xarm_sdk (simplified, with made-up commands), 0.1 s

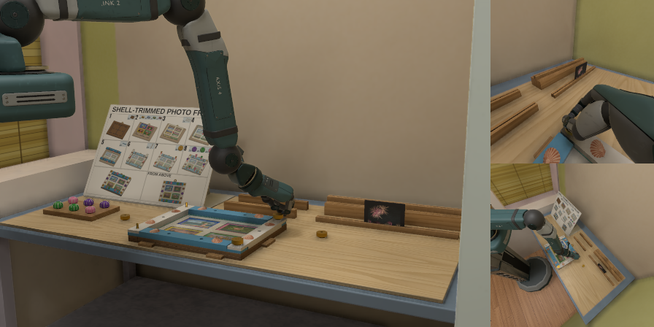R 659 -68 854, 42 40 -81, 66 -75 -3, 0, tips 23 47 118, 16 58 124, 7 45 63. Base. Camera -268 -1136 1259, 60 78 -19, 79 -61 -1
arm.set_servo_cartesian([658.5, -68.1, 854.5, -177.8, -35.5, 40.0])
arm.set_gripper_position(0)
arm.move_thumb(23.4, 46.8, 118.5)
arm.move_index(16.2, 57.8, 123.5)
arm.move_middle(6.6, 44.7, 62.8)
base.move(0.0, 0.0, 0.0)

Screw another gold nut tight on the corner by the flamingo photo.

arm.set_servo_cartesian([649.7, -70.8, 855.3, -177.5, -35.0, 39.9])
arm.set_gripper_position(51)
arm.move_thumb(15.4, 28.8, 123.5)
arm.move_index(15.2, 64.8, 124.5)
arm.move_middle(6.6, 43.7, 66.8)
base.move(-0.1, 0.0, 0.0)
